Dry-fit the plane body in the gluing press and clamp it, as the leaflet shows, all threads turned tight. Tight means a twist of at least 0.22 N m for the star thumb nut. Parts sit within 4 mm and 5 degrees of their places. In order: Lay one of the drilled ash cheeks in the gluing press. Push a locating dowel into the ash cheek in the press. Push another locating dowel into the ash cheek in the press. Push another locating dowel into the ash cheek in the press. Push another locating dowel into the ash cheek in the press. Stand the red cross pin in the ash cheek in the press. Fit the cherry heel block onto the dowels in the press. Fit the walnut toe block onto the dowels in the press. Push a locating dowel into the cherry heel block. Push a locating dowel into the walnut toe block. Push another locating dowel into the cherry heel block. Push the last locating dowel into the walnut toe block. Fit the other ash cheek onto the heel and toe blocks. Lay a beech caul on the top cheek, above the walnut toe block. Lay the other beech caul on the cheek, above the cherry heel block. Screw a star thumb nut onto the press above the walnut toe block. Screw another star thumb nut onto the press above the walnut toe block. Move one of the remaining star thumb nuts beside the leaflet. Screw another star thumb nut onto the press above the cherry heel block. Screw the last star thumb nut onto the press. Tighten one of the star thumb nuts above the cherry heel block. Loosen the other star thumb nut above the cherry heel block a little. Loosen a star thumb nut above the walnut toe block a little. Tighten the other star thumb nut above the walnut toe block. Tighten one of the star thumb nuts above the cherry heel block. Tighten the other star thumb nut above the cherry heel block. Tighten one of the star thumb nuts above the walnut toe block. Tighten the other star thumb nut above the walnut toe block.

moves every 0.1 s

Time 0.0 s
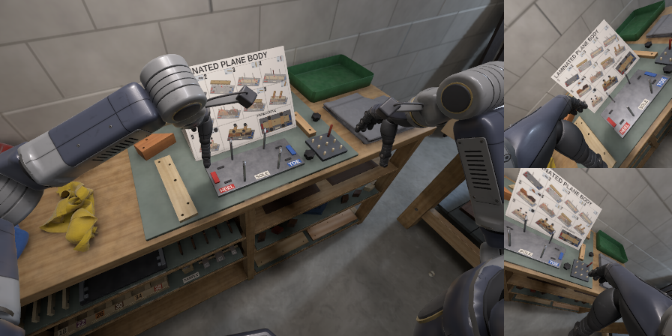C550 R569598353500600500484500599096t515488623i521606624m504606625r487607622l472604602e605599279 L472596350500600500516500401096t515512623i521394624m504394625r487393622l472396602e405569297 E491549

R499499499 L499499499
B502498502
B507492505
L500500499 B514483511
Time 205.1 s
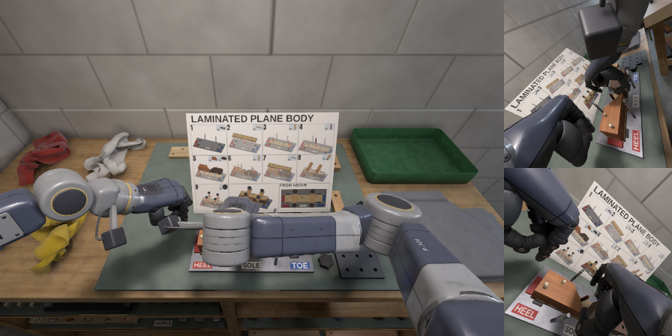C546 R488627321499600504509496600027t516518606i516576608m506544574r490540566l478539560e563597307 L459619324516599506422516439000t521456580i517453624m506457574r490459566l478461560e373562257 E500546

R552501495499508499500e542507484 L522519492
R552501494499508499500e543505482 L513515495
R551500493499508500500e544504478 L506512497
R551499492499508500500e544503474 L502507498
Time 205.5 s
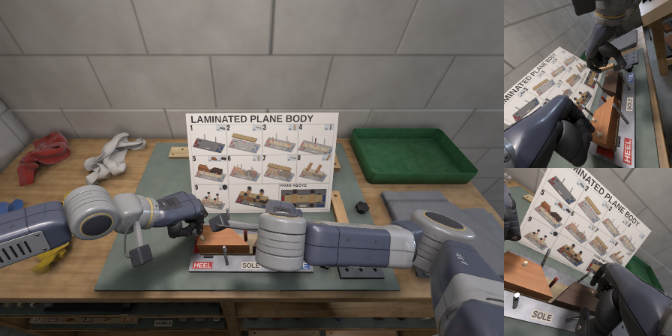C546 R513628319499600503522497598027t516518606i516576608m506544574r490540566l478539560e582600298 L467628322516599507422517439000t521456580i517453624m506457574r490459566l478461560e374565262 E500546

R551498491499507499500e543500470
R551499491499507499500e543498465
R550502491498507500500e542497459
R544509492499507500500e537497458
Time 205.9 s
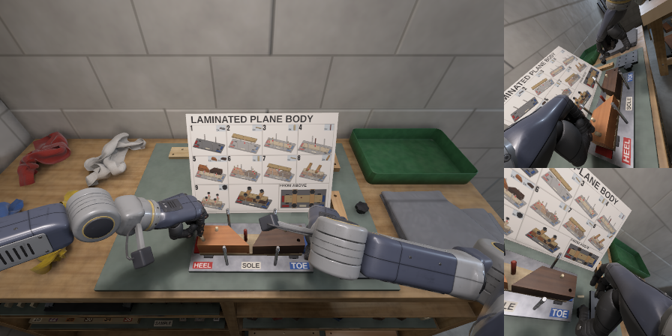C546 R535628315500600501532499595027t516518606i516576608m506544574r490540566l478539560e601599282 L466629322516599507422517439000t521456580i517453624m506457574r490459566l478461560e374565262 E500546

R535518494499506499500e530498460
R524529496e521498464
R515536497500502500500e514499471
R507537498e507502481
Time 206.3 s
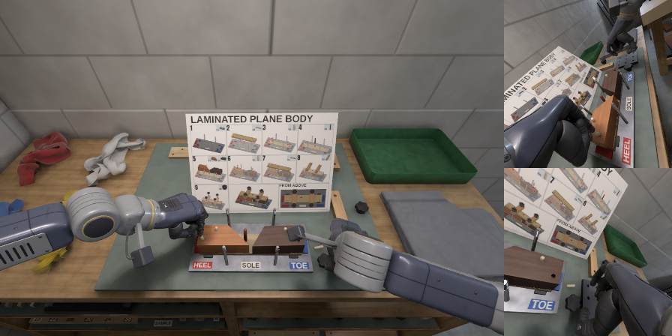C546 R546639314500600500538500593027t516518606i516576608m506544574r490540566l478539560e611599267 L466629322516599507422517439000t521456580i517453624m506457574r490459566l478461560e373565263 E500546

R502532499e501504491
R500524499e499503496
R500516499
R500508499
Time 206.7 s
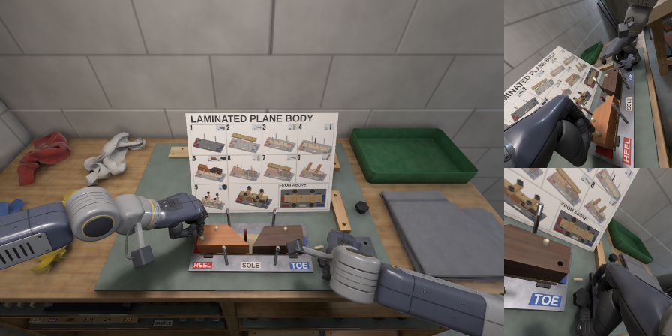C546 R546651314500600500538500593027t516518606i516576608m506544574r490540566l478539560e611600263 L466629322516599507422516439000t521456580i517453624m506457574r490459566l478461560e374565262 E500546

hold
hold
hold
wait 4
R499501499 L498503499
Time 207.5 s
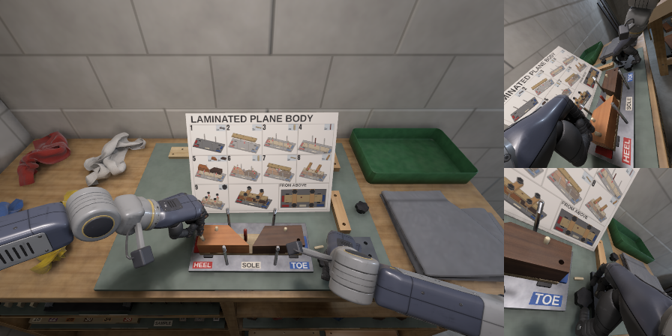C546 R546651314500600500538500593027t516518606i516576608m506544574r490540566l478539560e611600263 L466629322516599507422517439000t521456580i517453624m506457574r490459566l478461560e374565262 E500546

R499503499 L497507500
R499505499 L498508500
R500506499 L500508499
R500506499 L501507499
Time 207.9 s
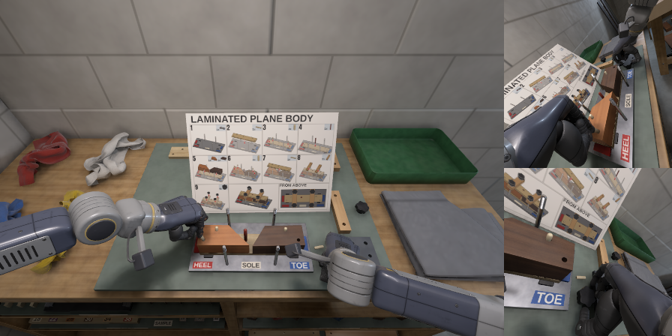C546 R546654314500600500538500593027t516518606i516576608m506544574r490540566l478539560e611601263 L466632322516598507422517439000t521456580i518454624m506457574r490459566l478461560e374567262 E500546

R500506499 L501507499
R500505499 L500510499
R500504500 L498512500
R500503500 L497514500i499497501
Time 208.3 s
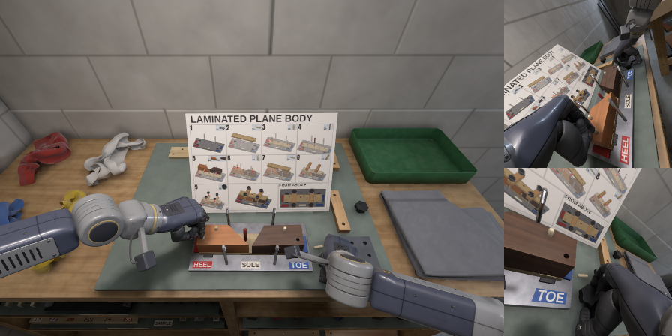C546 R546656314500600500538500593027t516518606i516576608m506544574r490540566l478539560e610601264 L466633323517598508422518440000t521456580i517453624m506457574r490459566l478461560e373569263 E500546

L496516500i499497501
L495518499
L494521499
L494524499i499496501e502507503
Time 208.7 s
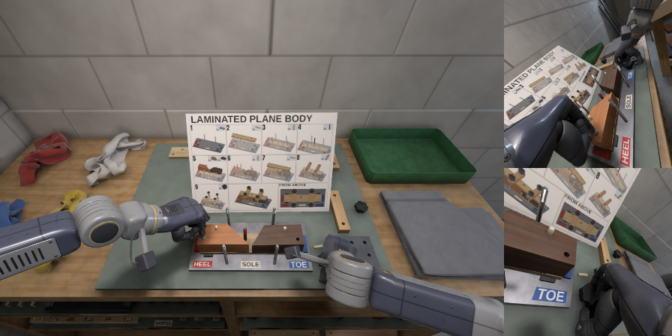C546 R546656314500600501538500593027t516518606i516576608m506544574r490540566l478539560e610601264 L466634324518598508423519440000t521456580i517453624m506457574r490459566l478461560e374570263 E500546

L495526499
L495523499
Li499494502
hold
L495521498i499493502
L496513498
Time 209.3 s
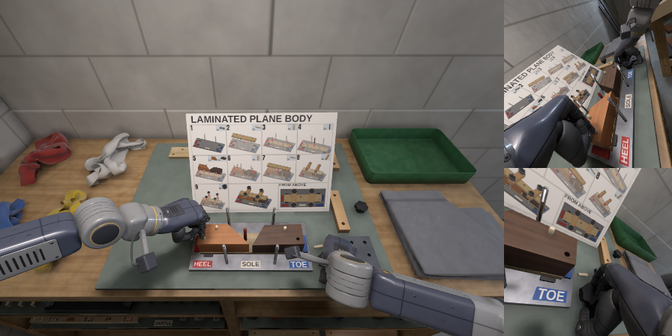C546 R546656314500600501538500593027t516518606i516576608m506544574r490540566l478539560e610601264 L467635324519598509423520440000t521456580i518454624m506457574r490459566l478461560e374570264 E500546

L497505498i499495502
L499503499i499495501
L499503499i499494502
Li499496501
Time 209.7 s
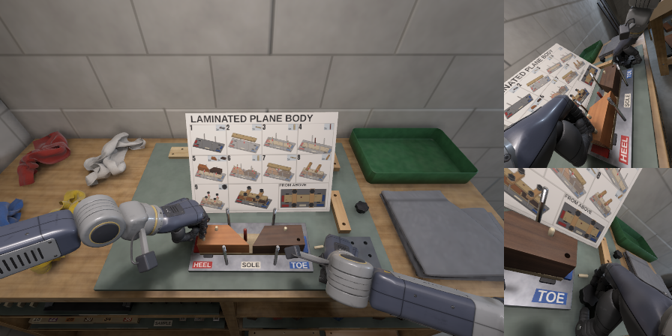C546 R546656314500600500538500593027t516518606i516576608m506544574r490540566l478539560e610601263 L467634322517598507422517439000t521456580i517452624m506457574r490459566l478461560e374569263 E500546

hold
Rt500504500i500496500 L499503499
Rt501505500i501495500 L500498500
Ri501495500 L503492500
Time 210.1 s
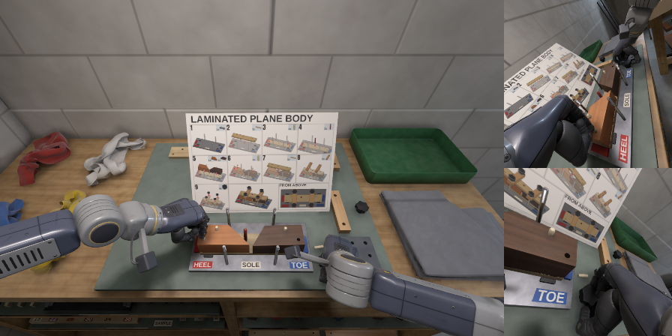C546 R546656314500600500538500593022t516521606i517573608m506544574r490540566l478539560e610601263 L466634322516599507422517439000t521456580i517449625m506457574r490459566l478461560e374569263 E500546

Ri501495500 L513489502i500502500
Rt500501500i500495500 L521491504i501504499
Rt500499500i499500500 L530491507e513508531
Ri500499499r500500499 L535490510i500501500e518509537
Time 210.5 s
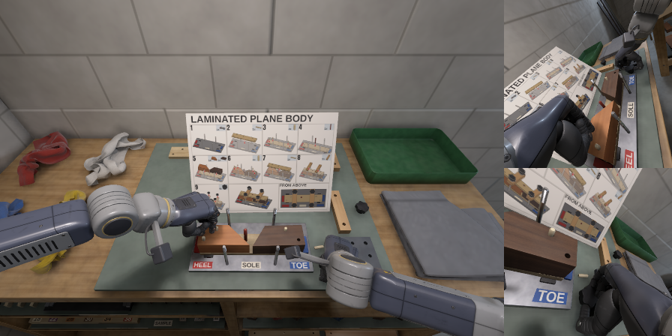C546 R546656314500600500538500593019t517522607i517569608m506544574r490540566l478539560e611601263 L475630324516599507422516439000t521456580i517452625m506457574r490459566l478461560e377570271 E500546

Rt500502499i501497499m500500497r500500497l501500497 L535490509e519509535
Rt500502499 L532491508e520509531
R500500498t500503499i501495499m500500497r500500497 L525493506e517507524
R500499496m500500497r500500497l501500498 L517495503e511503516
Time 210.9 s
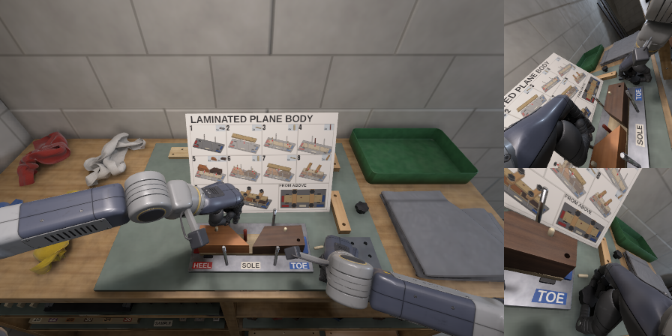C546 R546656313500600500538500593018t517523606i518568607m506544571r490540563l479539557e610601262 L488626328515599506422516439000t521456580i517452625m506457574r490459566l478461560e385574285 E500546

R500499492t500503500i500495499m500500497l501500498 L509497501
R500499490t500503499m500500497r500500497l500500498
R500499488m500500497l500500498
R500499487
